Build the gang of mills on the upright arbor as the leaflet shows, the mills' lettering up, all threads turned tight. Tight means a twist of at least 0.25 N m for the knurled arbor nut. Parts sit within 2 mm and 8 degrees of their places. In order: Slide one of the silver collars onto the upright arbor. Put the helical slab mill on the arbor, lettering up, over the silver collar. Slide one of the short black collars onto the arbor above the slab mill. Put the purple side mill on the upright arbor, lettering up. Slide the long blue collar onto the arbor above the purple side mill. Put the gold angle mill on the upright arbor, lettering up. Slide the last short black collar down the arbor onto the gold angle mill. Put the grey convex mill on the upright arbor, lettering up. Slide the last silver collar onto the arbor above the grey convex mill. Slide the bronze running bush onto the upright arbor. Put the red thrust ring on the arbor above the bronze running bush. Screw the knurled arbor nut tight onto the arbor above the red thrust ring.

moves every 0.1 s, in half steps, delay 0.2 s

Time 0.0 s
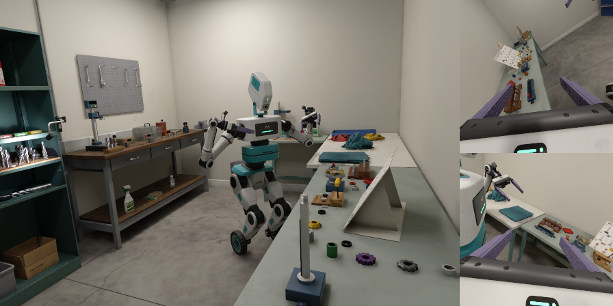C512 R537568751595531503507487401128e453617769 L648574802474540412420541543128e667614896

hold
R500496500 L500496500
R500486500e500486500 L500486500e500486500
R500472500e502472501 L500472500e498472499
R500460500e500460500 L500462500e498462499
R500452500e497452497 L500452500e504452500
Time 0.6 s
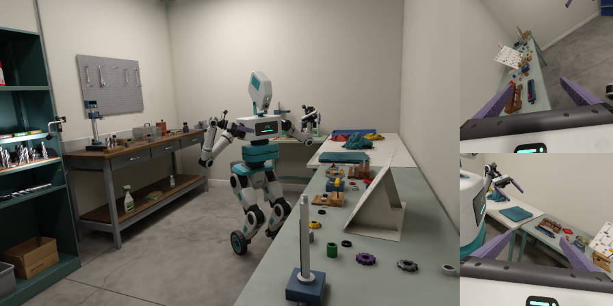C512 R537566751595531503507487401128e453616769 L648572802474540412420541543128e668612896

R500450500e495450496 L500448500e506448501
R500452500e497452497 L500452500e504452500
R500456500e500458500 L500458500e500458500
R500460500e502460501 L500460500e498460499
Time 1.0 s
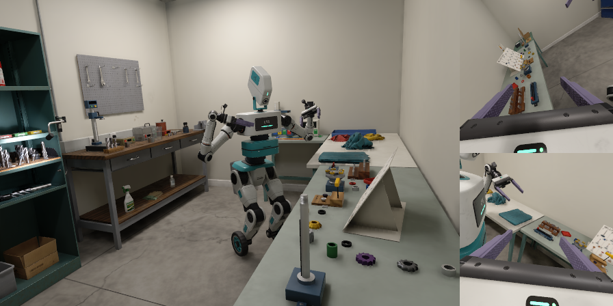C512 R537555751595531503507487401128e453606768 L648561802474540412420541543128e669602896

R500462500e502462501 L500460500e498462499
R500458500e500460500 L500458500e500458500
R500460500e500460500 L500460500e497460501
R500460500e500460500 L500460500e500460500
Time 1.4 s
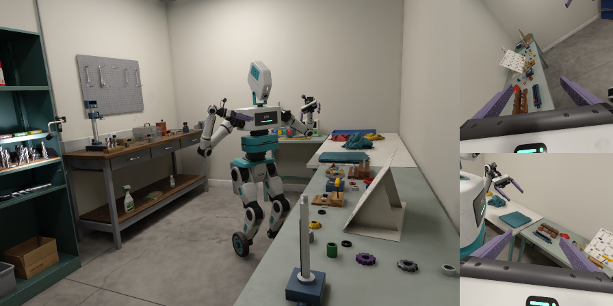C512 R537546751595531503507487401128e453596768 L648552802474540412420541543128e669593896

R500462500e500462500 L500462500e500462500
R500462500e500462500 L500462500e498464499
R500466500e503468503 L500466500e494468499
R500476500e508478508 L500478500e488476502
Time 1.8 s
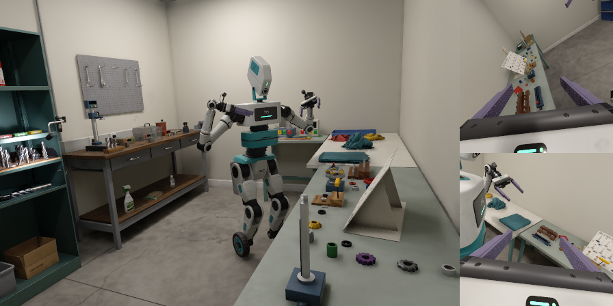C512 R537537751595531503507487401128e453587768 L648543802474540412420541543128e669584896

Re504490506 L500490500
hold
hold
hold
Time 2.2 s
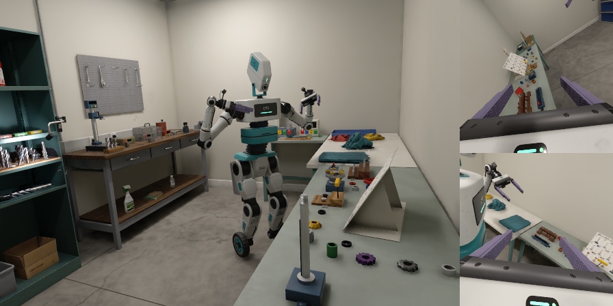C512 R537533751595531503507487401128e454582769 L648539802474540412420541543128e667579896

hold
R520508484
R540518467 L500500500
R558528451499502502500
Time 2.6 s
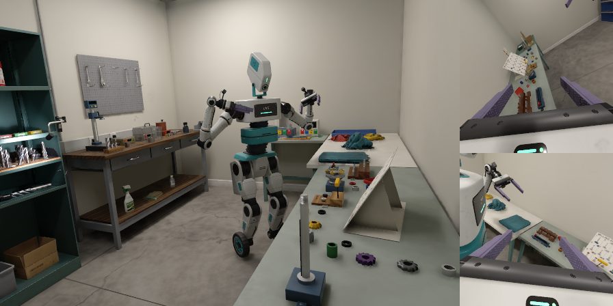C512 R537533751595531503507487401128e454582769 L648539802474540412420541543128e667579896

R566532437500506504500
R561530417502516510500
R549524406502526516500
R531514407504534521500
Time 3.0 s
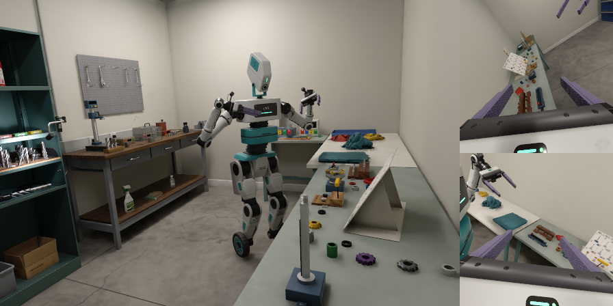C512 R550540739594533501505488401128e453580767 L648539802474540412420541543128e667579896

R517508414506536522500
R508504419506536522500e487412469
R504504424507534520500e518446458
R503502425507534518500e542474446
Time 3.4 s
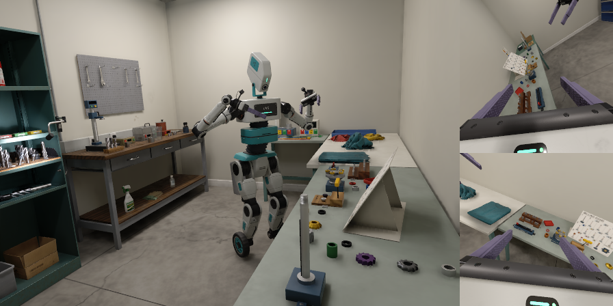C512 R557543720586548481484491402128e447561759 L648539802474540412420541543128e667579896

R503504425509534519500
R504504413515538521500
R507504401518544525500
R507504397520548526500
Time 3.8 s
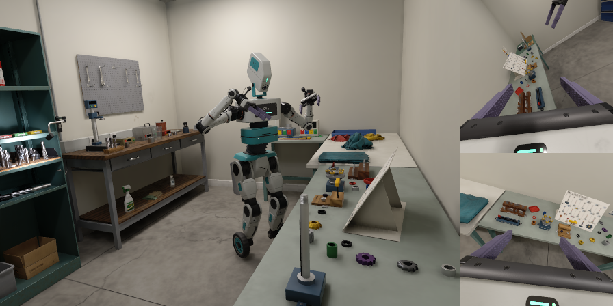C512 R557544703570562465460494408128e456553748 L648539802474540412420541543128e667579896

R506504398522548525500
R506504405524546521500
R506504414523542516500
R506502431519534512500
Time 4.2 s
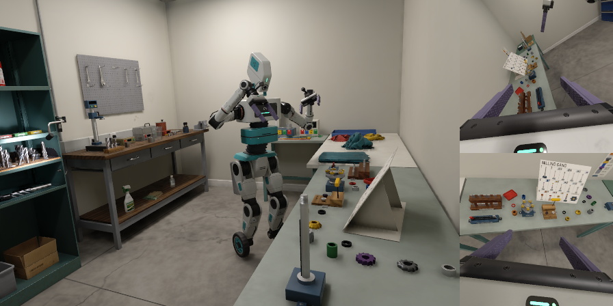C512 R559545681543580458432498427128e478545734 L648539802474540412420541543128e667579896

R503502451514524508500
R499502476
R499502493500504500500
hold
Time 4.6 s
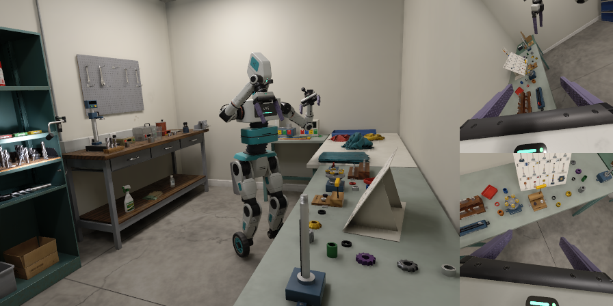C512 R560545668527589462418500443128e496534729 L648539802474540412420541543128e667579896

hold
hold
L501500498
L502498496501500503500
L505498493500500504500e504502491
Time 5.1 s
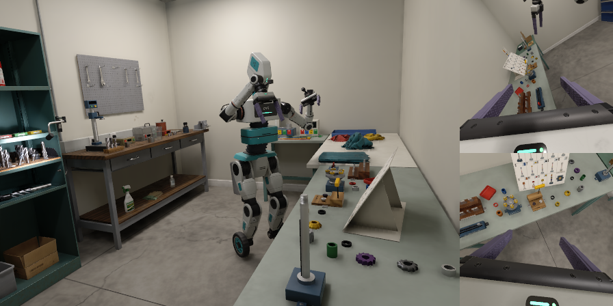C512 R560545667527588461417500444128e497534729 L648539802474540412420541543128e667579896

L506498492501500507500e505506483
L507498488502498510500e509504480
L510498482503498512500e511502479
L511498479503498514500e513500475
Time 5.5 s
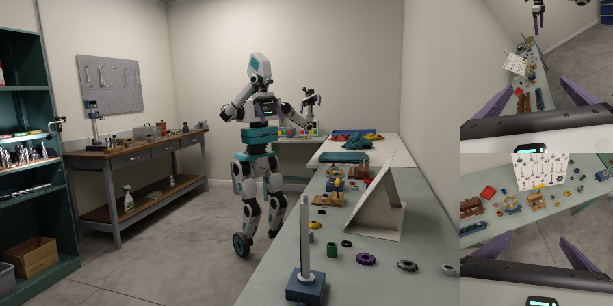C512 R560545667527588461417500444128e496534729 L648539801472540412418538543128e668579895

L511498474505498515500e515500469
L512500472506498516500e517498466
L513502469508498517500e517496464
L513502464510498517500e519494460
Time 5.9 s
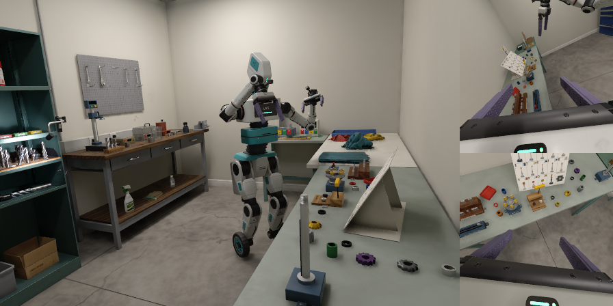C512 R560545667527588461417500444128e496534729 L651538796469539413414528543128e671579889

L513504460512496518500e521490457
L512506455514496519500e521488457
L513508453516494518500e521484455
L514510452518492514500e521480455
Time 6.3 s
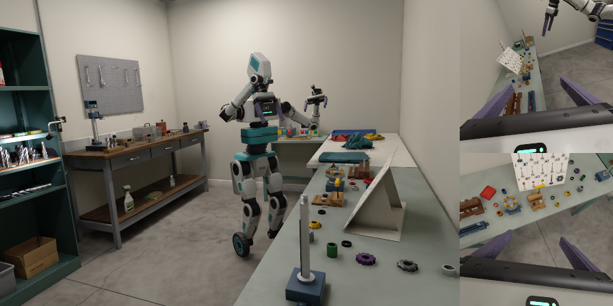C512 R560545667527588461417500444128e496534729 L653539788465542416411513543128e675577880

L512512451519492512500e521476455
L512514451521490513500e519472456
L515518450523486512500e518470458
L518520451525484508500e518466458
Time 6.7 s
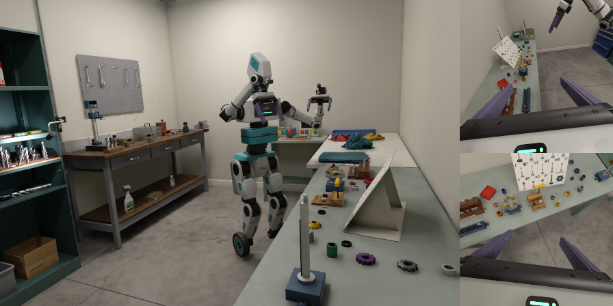C512 R560545667527588461417500444128e496534729 L656541778464549421408496540128e680573870

L522522453524484506500e516462461
L525522456524480504500e516458468
L529522462525478502500e514456471
L536522467524476499500e512456472
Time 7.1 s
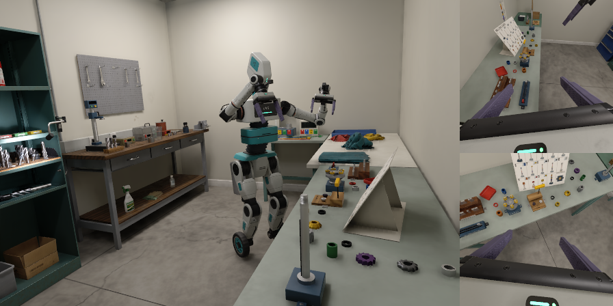C512 R560545667527588461417500444128e496534729 L660546767468561427405483527128e684565861

L543522470522474499500e510454476
L547520476521472496500e510454482
L551516482519470495500e508454486
L553514488518468494500e505456487
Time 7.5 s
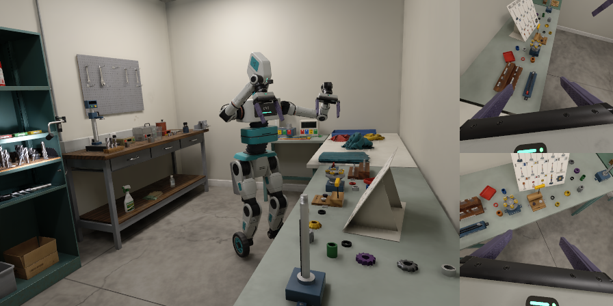C512 R560545667527588461417500444128e496534729 L668551759480574436402479506128e687555854

L555512493517468492500e504460491
L558508496515470491500e503458493
L558504501512472492500e502460494
L558502507510472491500e503464499
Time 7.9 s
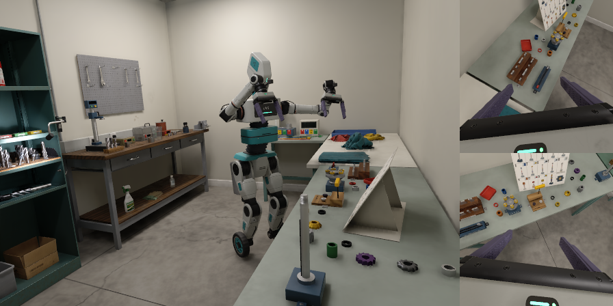C512 R560545667527588461417500444128e496534729 L680554756498583445403484480128e689545851

L554500510509472493500e503468499
L550496510508476492500e498474499
L543496512506478492500e499474502
L537496511505480493500e499478502
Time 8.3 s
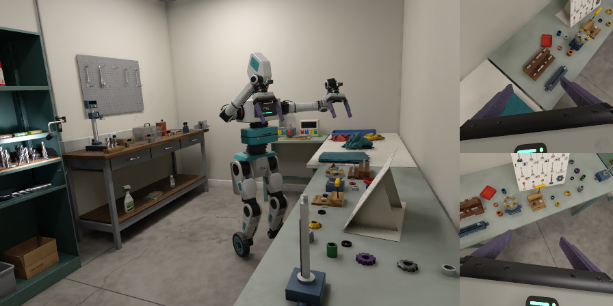C512 R560545667527588461417500444128e496534729 L693554757514588454409492458128e689537851

L531494509504486495500e499484502
L525496508502490496500e500490500
L517498507501492498500e500496500
L507500503501496498500e500496500
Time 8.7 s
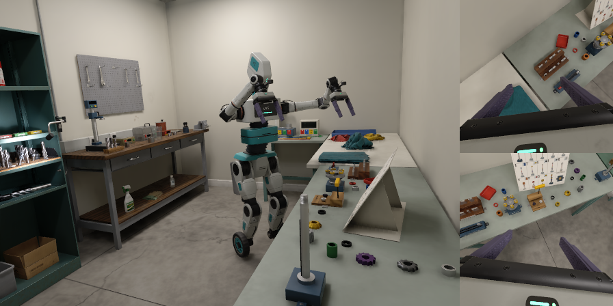C512 R560545667527588461417500444128e496534729 L701553759524588460416499446128e689532851

L502500501e500498500
Le500498500
hold
L500500500
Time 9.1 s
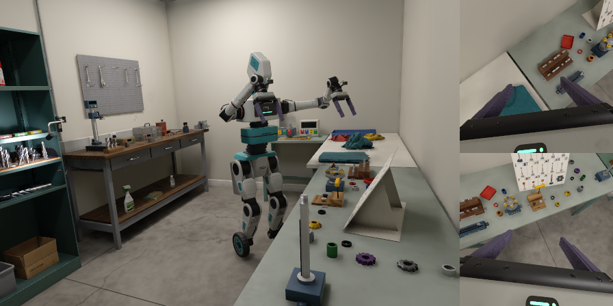C512 R560545667527588461417500444128e496534729 L703553760527588462418500443128e689532851

R494504499
R476512505500506500500
R454524511500514500500e454516506
R433536515500518500500e430518512
R423540517502520501500 L506500502500500500460
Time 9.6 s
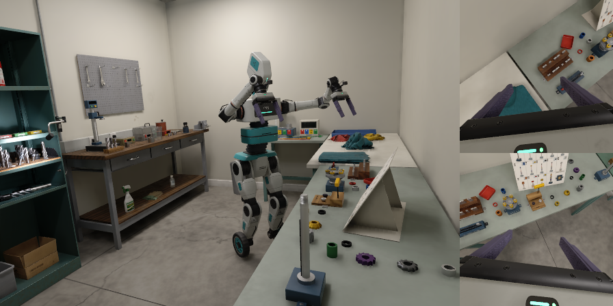C512 R558546668526588460416500445128e494535729 L703553760527588462418500443128e689532851

R421540517502522501500 L528506510496506498460e504500528
R430536516500520500500 L554514521494512498460
R446530514500516500500 L576522530493518495500
R462522508502512501500 L588524533490522493460
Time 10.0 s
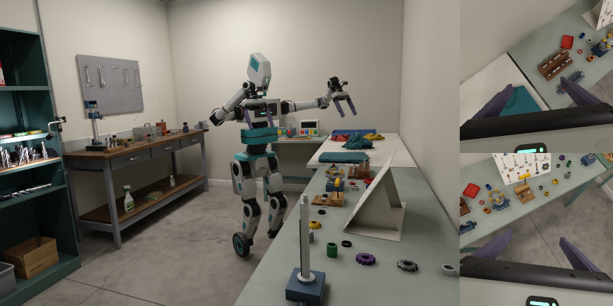C512 R542555671519588457409500459128e478540733 L706554761527588460417500444128e689532853

R481510503 L594524534489524495460
L595524536489522495470
L592524535489522495500
L582522533489520495500
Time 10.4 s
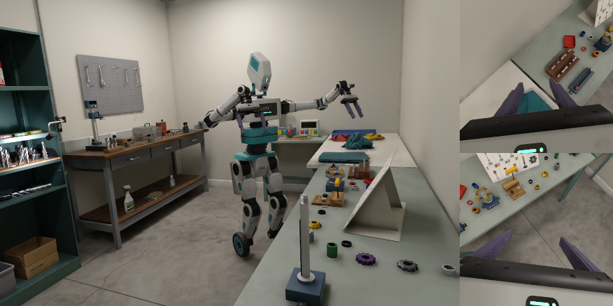C512 R533560673515588455405500467128e470542737 L724559768522584451409500458059e689536866

L563518525491516496500
L543510516495510496500
L520504509
hold
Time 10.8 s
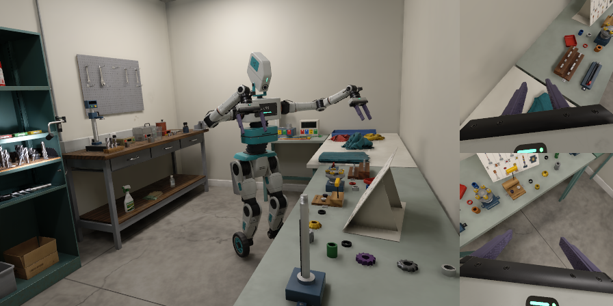C512 R533559673515588456406500467128e471542737 L742563775516579441404499472050e689538871

L500500500500500500500
hold
hold
B501500499
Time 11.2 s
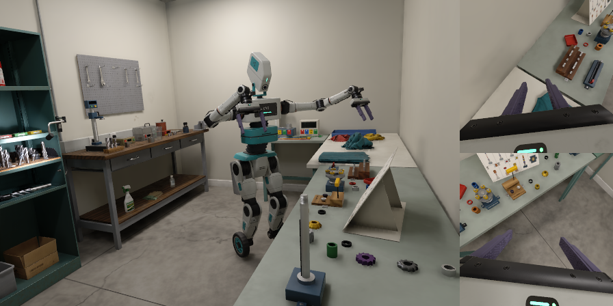C512 R533560673515588456406500467128e471542737 L744564776516579440403500474050e689538870

B503500492
B507500480
R498502499 B512500468
R496502499 L498502495 B517499457
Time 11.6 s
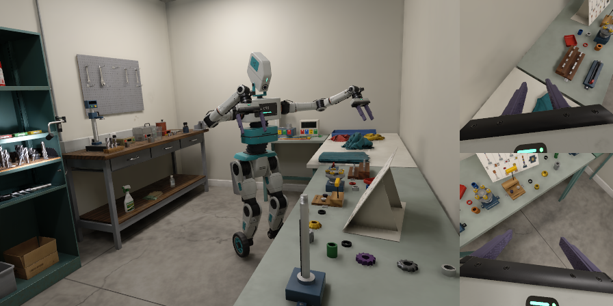C512 R532559673515588456405500468128e470542737 L744564774515579440403500475050e690538869

B520499447
L499500496 B523499438
R498500499 B526498432
L498500498 B528498427
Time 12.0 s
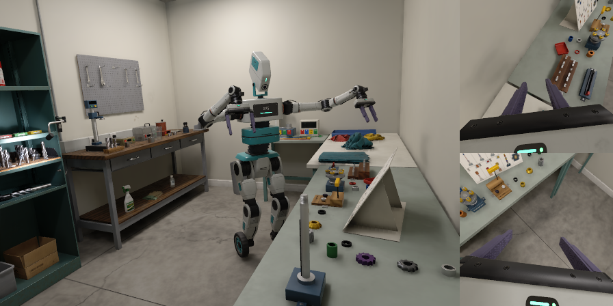C512 R513559671509588454402500480128e460542742 L736564744507579439401499487050e694538845

R498502500 B528498425
B528498424
B527498426
B526498430
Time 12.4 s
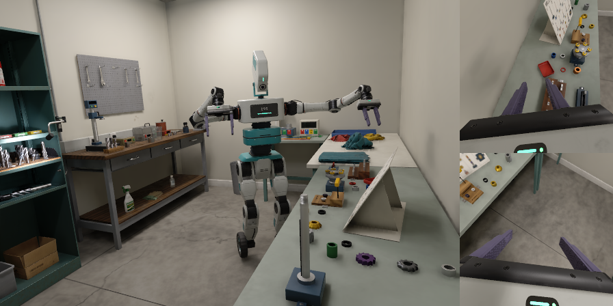C512 R480560672499588453400500502128e443542754 L714564694494579439400499509050e695538802

B524499436
B522499443
B518499452
L502498502 B514499463
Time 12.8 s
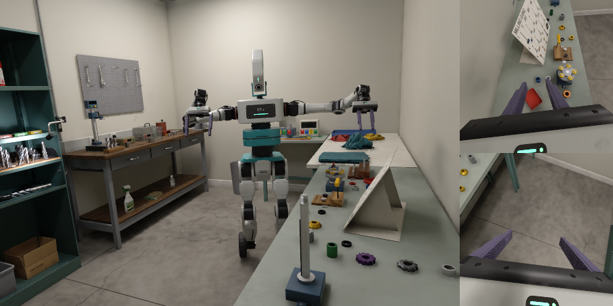C512 R448560682489588454403500524128e430542769 L682564652481579442405500531050e687538762

R502498500 L503498503 B509500474
B505500486
R504498499 L505500503
hold
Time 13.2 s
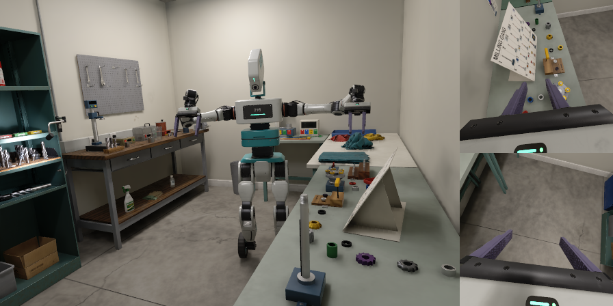C512 R432560689484588456406500535128e425542778 L660564632474579444409500542050e678538740

hold
hold
hold
L500524500
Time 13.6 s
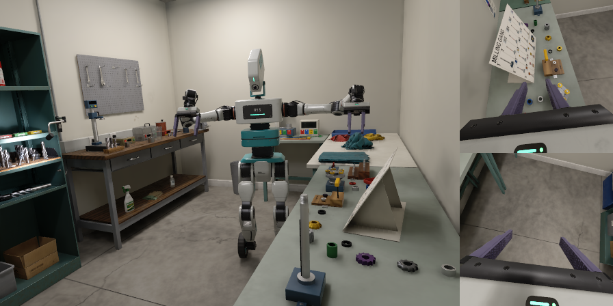C512 R432559690483588456407500536128e425542778 L660564632474579444409500542050e678538740

L501550502
L503572501
L500586500
L500594500
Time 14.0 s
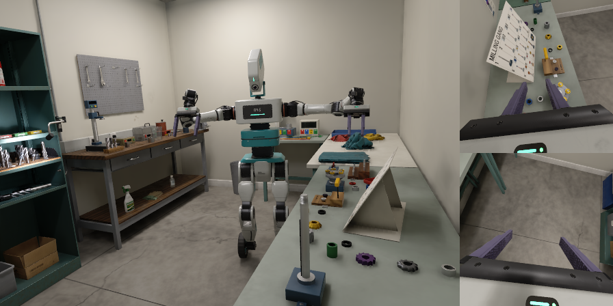C512 R432559690483588456407500536128e425542778 L660569632474579444409500542050e679539741

L500596500
L501598502
L501598502
L501596502
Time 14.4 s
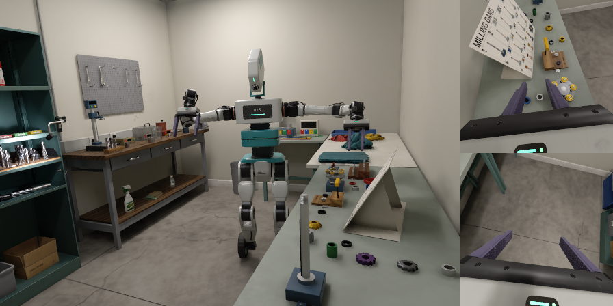C512 R432559689483588456407500536128e425542778 L660589632474579444409500542050e680543744

L500596500
L500592500
L501584502
L501566502
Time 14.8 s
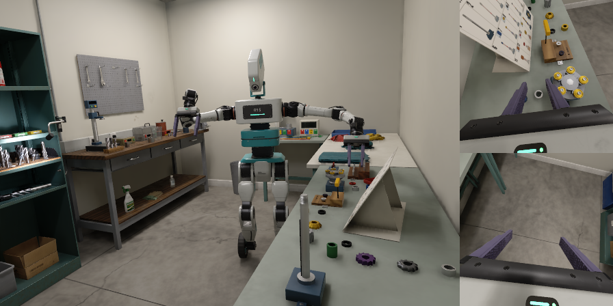C512 R432559689483588456407500536128e425542778 L660611632473579444409499542050e680548744

L502546499
L500524500
hold
hold
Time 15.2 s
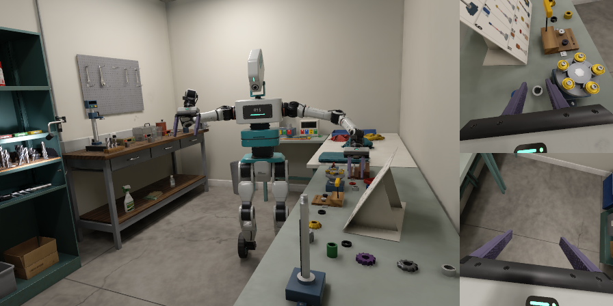C512 R432559689483588456407500536128e425542778 L660626632473579444409499543050e678553742

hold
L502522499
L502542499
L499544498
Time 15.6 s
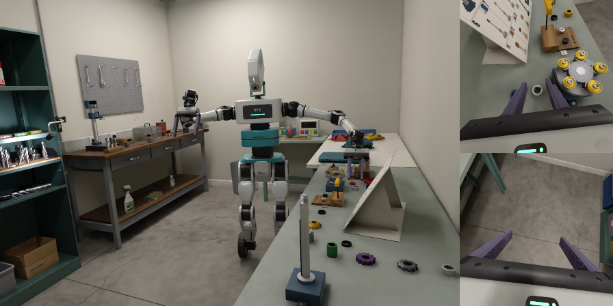C512 R432559690483588456407500536128e425542778 L660627632474579444409500542050e677554742

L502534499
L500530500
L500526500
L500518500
